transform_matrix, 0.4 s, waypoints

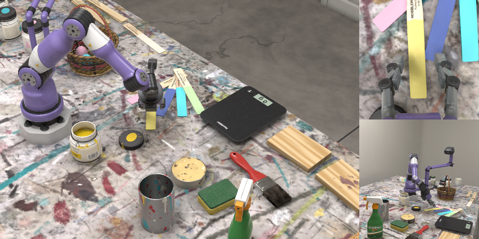R 305 70 45, -4 56 -83, 100 7 0, 43. Camera 461 -1284 1173, -4 75 -66, 100 6 0
matrix: -0.062 0.997 -0.039 0.305 0.827 0.073 0.558 0.070 0.559 0.003 -0.829 0.045; gripper: 0.043

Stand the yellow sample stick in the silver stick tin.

matrix: -0.055 0.998 -0.036 0.302 0.825 0.066 0.561 0.056 0.563 0.001 -0.827 0.048; gripper: 0.044
